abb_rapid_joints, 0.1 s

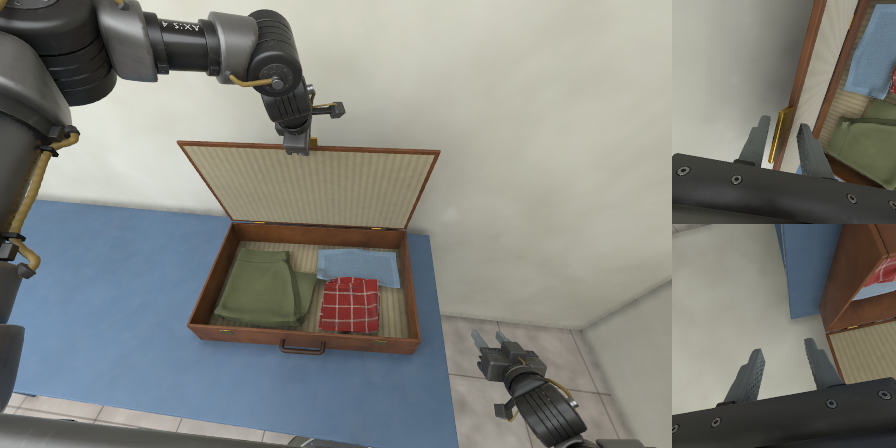R joints 28 58 -110 121 71 -43 -140, 397 -340 207, 82 2 -57, -2 100 0, 48. L joints 113 14 -115 85 -61 -11 72, 708 133 518, 60 1 -80, -80 -1 -60, 33. Torso joints 945. Base. Head 5 48. Camera 129 7 879, 67 6 -74, 9 -100 0
T_ROB_R: MoveAbsJ [27.7,57.9,-109.8,121.5,71.0,-43.1,-140.1], vmax, fine, tool0;
T_ROB_R: g_MoveTo 48.0;
T_ROB_L: MoveAbsJ [113.0,13.9,-115.1,85.0,-61.1,-11.1,71.8], vmax, fine, tool0;
T_ROB_L: g_MoveTo 33.0;
Set_torso [945.1];
Set_base [0.0,0.0,0.0];
Set_head [5.1,48.1];

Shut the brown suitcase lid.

T_ROB_L: MoveAbsJ [113.2,14.2,-114.9,86.7,-61.5,-11.7,72.9], vmax, fine, tool0;
